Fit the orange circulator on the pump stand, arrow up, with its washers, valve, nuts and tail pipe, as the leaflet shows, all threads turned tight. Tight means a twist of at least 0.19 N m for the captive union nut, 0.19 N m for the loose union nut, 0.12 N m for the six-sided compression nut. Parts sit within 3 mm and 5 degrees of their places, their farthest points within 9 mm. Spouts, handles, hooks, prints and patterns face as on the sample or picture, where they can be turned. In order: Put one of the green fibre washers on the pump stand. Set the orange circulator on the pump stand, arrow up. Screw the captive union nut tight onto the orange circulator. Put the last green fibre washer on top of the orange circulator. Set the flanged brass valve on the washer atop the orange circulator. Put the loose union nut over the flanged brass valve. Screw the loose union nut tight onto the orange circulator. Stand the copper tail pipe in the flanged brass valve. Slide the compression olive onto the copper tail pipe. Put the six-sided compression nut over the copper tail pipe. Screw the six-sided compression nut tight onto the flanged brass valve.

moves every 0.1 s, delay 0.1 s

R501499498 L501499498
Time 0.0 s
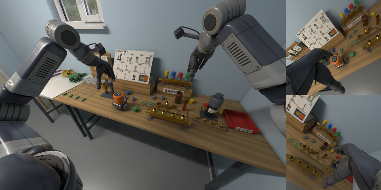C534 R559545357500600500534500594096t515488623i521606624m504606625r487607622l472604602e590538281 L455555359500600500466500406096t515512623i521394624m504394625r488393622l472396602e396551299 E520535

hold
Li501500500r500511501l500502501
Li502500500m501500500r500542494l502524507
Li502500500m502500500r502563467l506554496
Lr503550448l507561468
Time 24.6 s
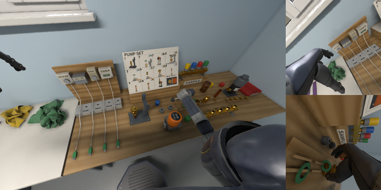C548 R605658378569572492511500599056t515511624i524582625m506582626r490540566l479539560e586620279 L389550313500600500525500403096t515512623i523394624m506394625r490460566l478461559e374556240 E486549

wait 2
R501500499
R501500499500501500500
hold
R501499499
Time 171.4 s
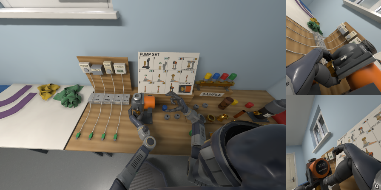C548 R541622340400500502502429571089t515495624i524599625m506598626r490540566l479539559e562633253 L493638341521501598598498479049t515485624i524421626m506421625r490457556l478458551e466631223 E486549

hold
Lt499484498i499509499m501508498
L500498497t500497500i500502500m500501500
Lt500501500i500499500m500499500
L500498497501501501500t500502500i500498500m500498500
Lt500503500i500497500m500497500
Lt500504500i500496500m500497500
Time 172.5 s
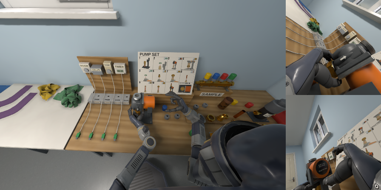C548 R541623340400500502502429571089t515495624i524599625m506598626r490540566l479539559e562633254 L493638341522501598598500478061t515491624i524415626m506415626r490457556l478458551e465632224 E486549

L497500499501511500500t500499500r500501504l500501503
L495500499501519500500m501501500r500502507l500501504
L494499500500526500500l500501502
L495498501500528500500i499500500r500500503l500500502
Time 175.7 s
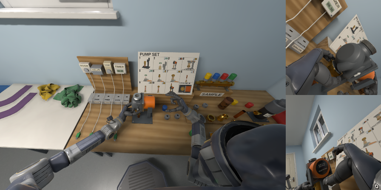C548 R541622340400500502502429571089t515495624i524599625m506598626r490540566l479539559e562633253 L493638341596500529529500404050t516485624i524419626m505420625r490460562l479461556e402614249 E486549

L500499494500475500500m501513497r500500497l500500498e566537440
L501498495501477500500e560523458
L501497496501477500500r500499497l500499498e542511480
L502497496501475499500e528506497
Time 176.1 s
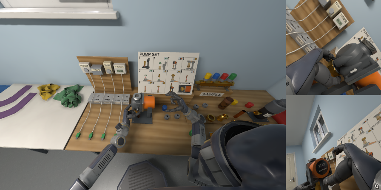C548 R541622340400500502502429571089t515495624i524599625m506598626r490540566l479539559e562633253 L492638341579500561561500421049t515485624i524420626m505421626r490460559l479461554e427631224 E486549

L502497496501471500500e530505505
L503498496500469501500t502474494r500499498l500499499
L503499496500469501500e564502498
L503499496500474501500e564497496
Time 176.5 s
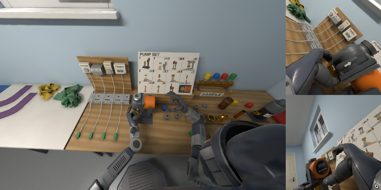C548 R541623340400500502502429571089t515495624i524599625m506598626r490540566l479539559e563633253 L493638341545500589589499455050t515486624i524421626m505422626r490458557l478459552e443634224 E486549

L502499496500480501500i499514498r499499499l500499499
L501499497501488500500
L500498498501495500500
L499498497501498501500
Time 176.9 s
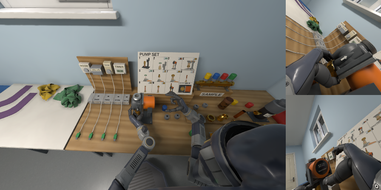C548 R541623340400500502502429571089t515495624i524599625m506598626r490540566l479539559e562633253 L493638341522501597597499478049t515485624i524420626m505421626r490457556l478458551e465632223 E486549

hold
L500499498500500500500
hold
L499499498
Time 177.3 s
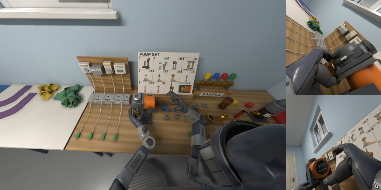C548 R541623340400500502502429571089t515495624i524599625m506598626r490540566l479539559e562633253 L493638341523501597597498477049t515485624i524420626m505421626r490457556l478458551e465632223 E486549

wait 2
Lt500487498i499508499m501507498
Lt500501500i500501500m500501500
Lt500501500i500498500m500499500
Lt500502500i500497500m500497500
L500499498t500503500i500496500m500496500
Lt500505500i500496500m500496500r500501502l500501501
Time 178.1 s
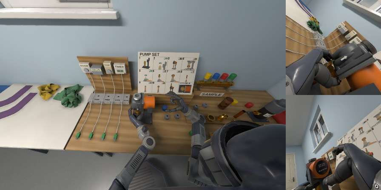C548 R541623340400500502502429571089t515495624i524599625m506598626r490540566l479539559e562633253 L493638341522501597597499478054t515488624i524417626m505419626r490457556l478458551e465632223 E486549

Lt500503500i500499499m501497499r500502506l501502505
Lt500501500i499501499m501499499r500501504l500501503
L498500499500502500500r500501503l501502505
L498499499501505500500r500501505l501501504
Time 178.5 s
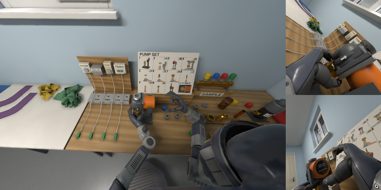C548 R541623340400500502502429571089t515495624i524599625m506598626r490540566l479539559e562633254 L493638341522501598598499478061t515491624i524415625m506415625r490459560l478460554e465632224 E486549

L496499499501512500500m500501500
L495499500501521500500r500500504
L495499500501526500500l500500502
L495499500500528500500l500500501
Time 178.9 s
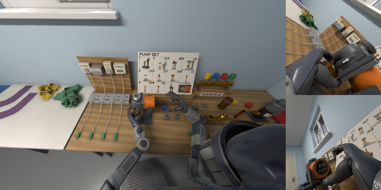C548 R541623340400500502502429571089t515495624i524599625m506598626r490540566l479539559e562633254 L492638341540500592592500460060t515491624i524416625m506416625r490460565l479461558e451634224 E486549

L496499501500528500500e442492509
L497499502500528500500
L497500501500528500500
L497500501500528500500
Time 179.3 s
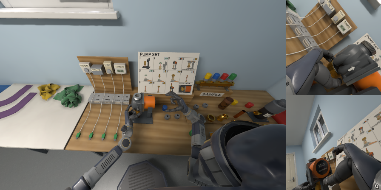C548 R541622340400500502502429571089t515495624i524599625m506598626r490540566l479539559e563633254 L493638341574499567567500426060t515491624i523416625m506416625r490460566l478461559e426631228 E486549

L496500503500527500500e440457558
L497499505500528500500e451447567
L498499504500528500500
L499499504500527500500
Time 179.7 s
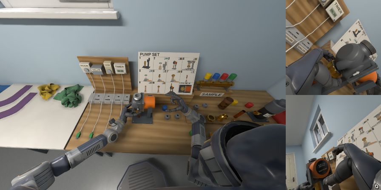C548 R541622340400500502502429571089t515495624i524599625m506598626r490540566l479539559e563633253 L493638341597500525525500403060t515491624i524416625m506416625r490460566l478461559e398606259 E486549

L499498504500527499500
L499498504500528499500
L500498504500525500500e526477538
L501498503500520500500e524494523
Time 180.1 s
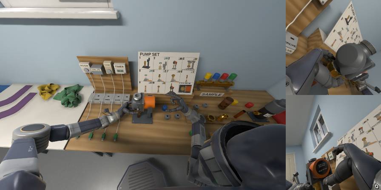C548 R541622340400500502502429571089t515495624i524599625m506598626r490540566l479539559e563633253 L492638341599500488488501401060t515491624i524416625m506416625r490460566l478461559e401590279 E486549

L500499500499513500500
L499499499499506500500
hold
L500500498
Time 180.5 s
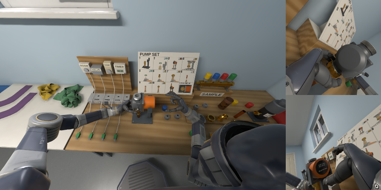C548 R541622340400500502502429571089t515495624i524599625m506598626r490540566l479539559e562633253 L492638341594500467467500406060t515491624i524416625m506416625r490460566l478461559e408588285 E486549

hold
Lt500494500i500506500m500505500
Le499506496
L501500498501498500500t500494500i500505500m500505500
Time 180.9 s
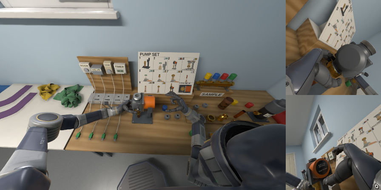C548 R541622340400500502502429571089t515495624i524599625m506598626r490540566l479539559e563633253 L492638341594500467467500406058t515490624i523417625m506417625r490460566l478461559e409588285 E486549

L500499498501497500500i500502500m500502499
L499499497500493499500t500486499i499506500m500506499r500500498l500500498e490508488
L499499497500488499500t501477496i499511499m500511497r500500497l501500497
L498499496500482500500t502474495i499513498m500512497
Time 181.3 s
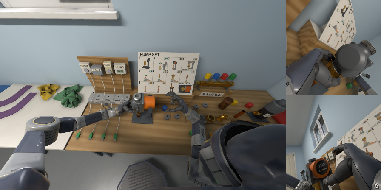C548 R541623340400500502502429571089t515495624i524599625m506598626r490540566l479539559e562633253 L493638341596500472472500404052t515487624i524419625m506419625r490460565l478461559e406591281 E486549

L498500496500477500500t502474495i499515498m500514497r500500497l501499497
L497500496500474500500r500500497
L497499495500473500500i498516498l500500498
L495499495500473500500r500499497l500500498
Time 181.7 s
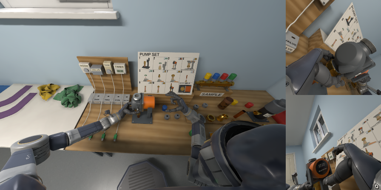C548 R541623340400500502502429571089t515495624i524599625m506598626r490540566l479539559e562633253 L494639341600500503503500400047t516483624i524419625m505422625r490460561l479460555e398602265 E486549

L495499495501473500500
L496498495501475500500t501478495i498517497r500499497l500499498
L495497496501479500500i498519497m501508498l500499498
L494496497501485499500
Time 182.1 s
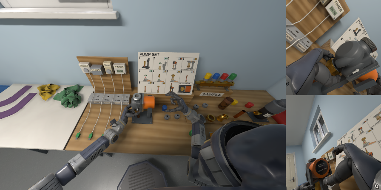C548 R541623340400500502502429571089t515495624i524599625m506598626r490540566l479539559e562633253 L494639340592501539539499408044t516480624i524418626m505425625r490459558l478460553e413626234 E486549

L493495498502492499500t500481496r500499499l500499499
hold
hold
Li498520497m502506498r500499499
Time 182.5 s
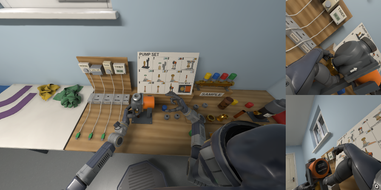C548 R541623340400500502502429571089t515495624i524599625m506598626r490540566l479539559e561633253 L494639340587500549549499413043t515480624i524418626m504426625r490458557l478458551e425631225 E486549

L499499497500500500500
hold
hold
hold
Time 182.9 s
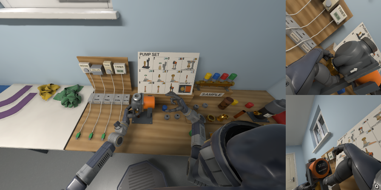C548 R541623340400500502502429571089t515495624i524599625m506598626r490540566l479539559e562633253 L494639341587501549549498413043t515480624i524417626m505426625r490458556l478458551e425631226 E486549

L500499498500500500500
hold
L499499497
hold
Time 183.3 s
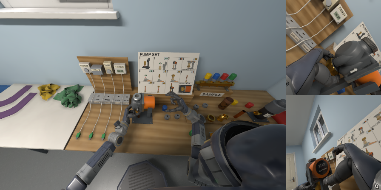C548 R541623340400500502502429571089t515495624i524599625m506598626r490540566l479539559e562633253 L495639341588501548548497412043t515480624i524418626m505426625r490458556l478458551e426631226 E486549

hold
L495498497502502500500t501490498i499510499m501503499
L492496498503504500500t500500501i500500501m500501500
L492496499503502500500t500501500i500499500m500499500
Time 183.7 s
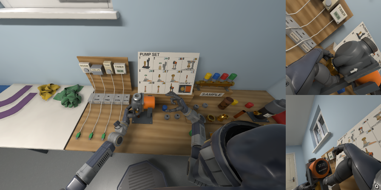C548 R541623340400500502502429571089t515495624i524599625m506598626r490540566l479539559e562633253 L494639341588501547547498412043t515480624i524417626m505426625r490458556l478458551e423630227 E486549

Lt500502500i500497500m500497500
L495496498t500502500i500496500m501495500
L496496498t500508500i500492500m501489500r500501502l500501501
L491496497502502499500t500511500m502486500r500503503l500500503
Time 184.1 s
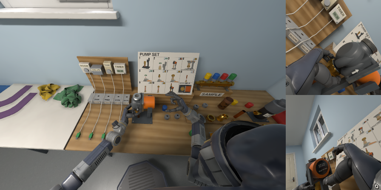C548 R541623340400500502502429571089t515495624i524599625m506598626r490540566l479539559e562633253 L493639341589501545545499411050t515485624i524414626m504424625r490458556l478458551e420629230 E486549

L484498494501504500500t500511499i500499499m503488499r500502506l500501504
L473500490500507501500t500504500i500503499m502495500r500501504
L464498486500508501500i500504499m500501500r500500503l501503504
L461492479499507504500t500498500r500500502l501502503
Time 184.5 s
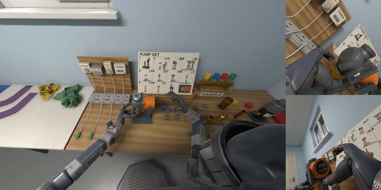C548 R541623340400500502502429571089t515495624i524599625m506598626r490540566l479539559e562633254 L486638339592500540540500408071t515496624i524411626m507409625r490460561l478459555e407622233 E486549

L462486472497505507500m500503500r500500502l501501503
L466482467496503509500r500500502
L469478464496501511500m500501500r500500502
L470477464496500512500r500500502l500500501
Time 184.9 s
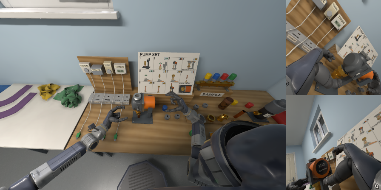C548 R541623340400500502502429571089t515495624i524599625m506598626r490540566l479539559e563633253 L470633327594510533533500406066t515494624i524413625m507412625r490460564l479461558e388604227 E486549

L471477464496500512500
L471477465496501512500
L471477465496501511500
L471478465496500511500
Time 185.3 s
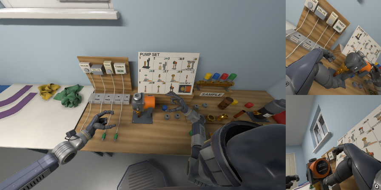C548 R541623340400500502502429571089t515495624i524599625m506598626r490540566l479539559e563633254 L456624312590529532534500406066t515494624i524413625m506413625r490460566l479461559e379583211 E486549

L473479467497500511500
L478482473498501509500
L484486480498501507500
L492492489
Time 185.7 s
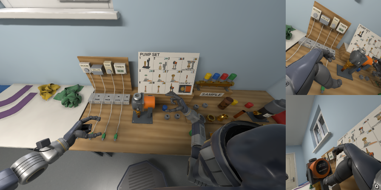C548 R541622340400500502502429571089t515495624i524599625m506598626r490540566l479539559e563633254 L444616298584545530534500406066t515494624i524413625m506413625r490460566l479461559e378553201 E486549

L498498497500500501500
hold
hold
hold
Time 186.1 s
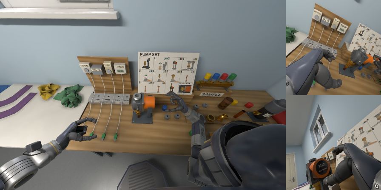C548 R541623340400500502502429571089t515495624i524599625m506598626r490540566l479539559e563633254 L441614295583548529534500406066t515494624i524413625m506413625r490460566l479461559e379547200 E486549

R501495499e499496500 L501495498e500496500
R501488499e499488500 L501488499e500488500
R501481499e500481499 L500480499e500481500
R501475499e500479499 L500475499e501475500
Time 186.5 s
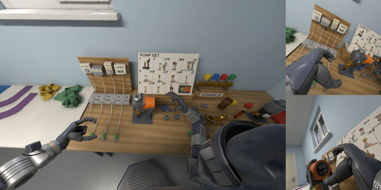C548 R541622340400500502502429571089t515495624i524599625m506598626r490540566l479539559e563633254 L442614295583548529534500406066t515494624i524413625m506413625r490460566l479461559e380546200 E486549

R501474499e499480499 L501474499e501475500
R500478499e499481499 L501478499e500479500
R500480499e500481500 L500480499e500481500
R501481499e500480500 L500481499e500481500
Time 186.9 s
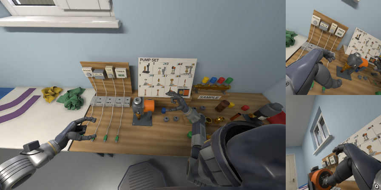C548 R541621340400500502502429571089t515495624i524599625m506598626r490540566l479539559e562633254 L442612295583548529533500406066t515494624i524413625m506413625r490460566l479461559e380545199 E486549

R501481499e500480500 L500481499e499481501
R500482499e500480500 L501481499e499482501
R500485499e501480500 L501485499e498487500
R501492499e502486500 L501493499
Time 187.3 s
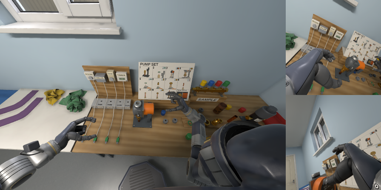C548 R541621340400500502502429571089t515495624i524599625m506598626r490540566l479539559e562633254 L441613295583548529534500406066t515494624i524413625m506413625r490460566l479461559e380545199 E486549

hold
hold
hold
hold
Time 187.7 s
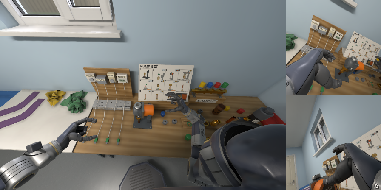C548 R541623340400500502502429571089t515495624i524599625m506598626r490540566l479539559e563633254 L441615295583548529534500406066t515494624i524413625m506413625r490460566l479461559e380547200 E486549

hold
Ri499501500m500497499
Rt500498500i497503500m499480494
Rt500495499i494505499m499457478
Rt500494499i493505499m500454461
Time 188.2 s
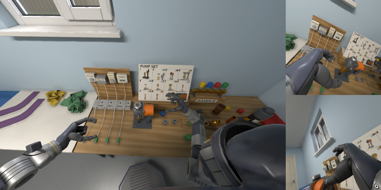C548 R541623340400500502502429571084t515494624i522601625m505584622r490540566l479539559e563633254 L441614295583548529534500406066t515494624i524413625m506413625r490460566l479461559e380547199 E486549

Rt501495499i495504499m501470459
Rm501488476
Rt500499500
Rm500499494
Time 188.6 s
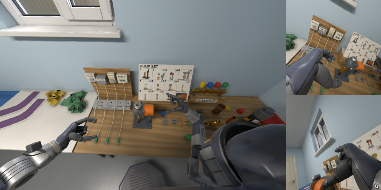C548 R541623340400500502502429571072t515488623i516605624m506544579r490540566l479539559e563633254 L441614295583548529534500406066t515494624i524413625m506413625r490460566l479461559e380547199 E486549

hold
R501500499t500502501i500498501
R507502498500500496500t500510501i500489501
R515505497500500491500t500512501i500488501
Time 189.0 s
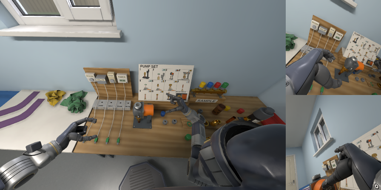C548 R542623340400501502501429571070t515489623i515603625m506544574r490540566l479539559e563633254 L441614295583548529534500406066t515494624i524413625m506413625r490460566l479461559e380547199 E486549

R522508496501500486500t500513501i499488497 L501499499
R526510495501500483500i499488489
R527511495501500482500i501487483
R527511495501500482500t500501497i501495491
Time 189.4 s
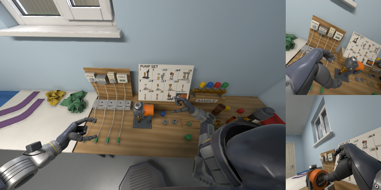C548 R553628339403526502483431570044t515504625i515581615m506544574r490540566l479539559e571631255 L441614295583548529534500406066t515494624i524413625m506413625r490460566l479461559e379547199 E486549

R527511495501500482500t500505493i501498493
R526511495501500482500t500510486e523491498
R526511495501500482500t501511490i500498500
R526511495501500482500t501511500i501491497m500500498r500501498l500500499
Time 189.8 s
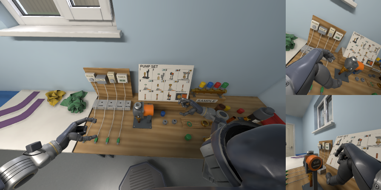C548 R563634337412548503467436569034t516512615i516579608m506544574r490540566l479539559e579628255 L441614295583548529534500406066t515494624i524413625m506413625r490460566l479461559e379547199 E486549

R525511495501500482500t500497501i500500499m500499500r499500500l501500500
R525512495501500482500t499500494i499503500r500500501
R526516496501500482500t500498492i499505500m500500501r500500501l500500501
R526521496501500482500
